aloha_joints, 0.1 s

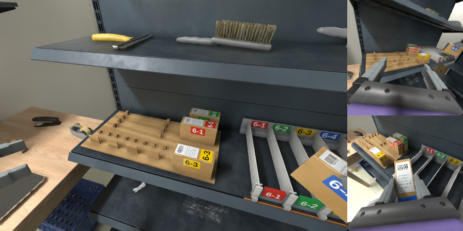R joints 117 127 109 139 95 89 -42, 331 -370 1118, 73 37 -58, 51 -85 11, 47. L joints 106 126 88 127 144 59 -83, 392 366 1103, 67 -74 -9, -74 -67 0, 94. Torso joints 665. Base. Head 0 34. Camera 138 0 1400, 82 0 -57, 0 -100 0
[1.845, 2.201, 1.536, 2.220, 2.519, 1.027, -1.446, 1.00, 2.045, 2.223, 1.909, 2.426, 1.656, 1.551, -0.727, 0.50, 0.665, 0.000, 0.000, 0.000, 0.001, 0.602]

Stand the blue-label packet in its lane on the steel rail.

[1.845, 2.200, 1.535, 2.220, 2.519, 1.026, -1.446, 1.00, 1.975, 2.309, 1.992, 2.358, 1.595, 1.680, -0.705, 0.47, 0.666, 0.000, 0.000, 0.000, 0.000, 0.601]
